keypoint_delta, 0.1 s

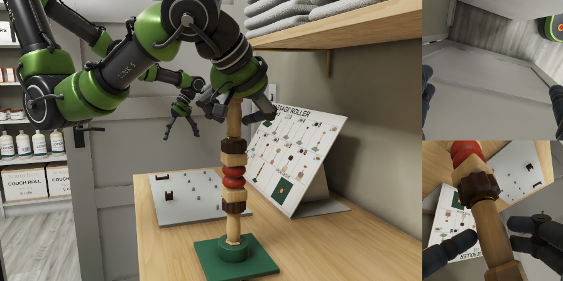R 42 87 564, -1 71 71, -94 -24 23, 29, tips 0 -24 129, 12 23 130, -12 23 130. L -135 271 1324, 0 100 0, -89 0 -46, 126, tips 0 75 145, 12 -74 147, -12 -74 147. Base. Camera 378, 0 22 98, 100 1 0

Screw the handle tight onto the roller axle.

R498499500498499501508501500t500504500i500496500m500497500 L500500500 B500500500
